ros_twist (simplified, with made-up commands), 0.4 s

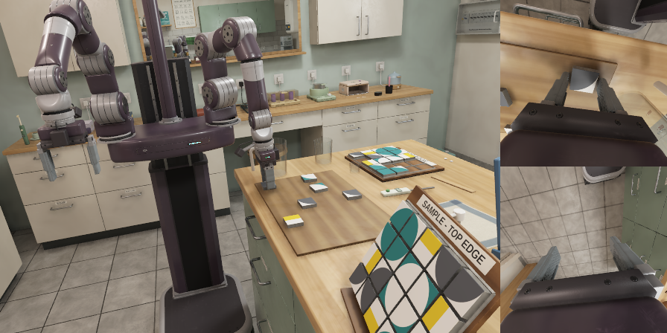R 424 -244 231, 0 0 -100, 0 100 0, 94. L 238 296 28, 0 5 -100, -100 2 0, 54. Base. Camera 1327 23 515, -92 18 -35, 23 97 -9

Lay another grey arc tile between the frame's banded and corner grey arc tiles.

right_twist: {linear: {x: 0.000, y: 0.000, z: 0.000}, angular: {x: 0.00, y: 0.00, z: 0.00}}
right_gripper: {position: 0.094}
left_twist: {linear: {x: -0.001, y: 0.000, z: -0.002}, angular: {x: 0.00, y: 0.00, z: -0.01}}
left_gripper: {position: 0.038}
cmd_vel: {linear: {x: 0.000, y: 0.000}, angular: {z: 0.000}}
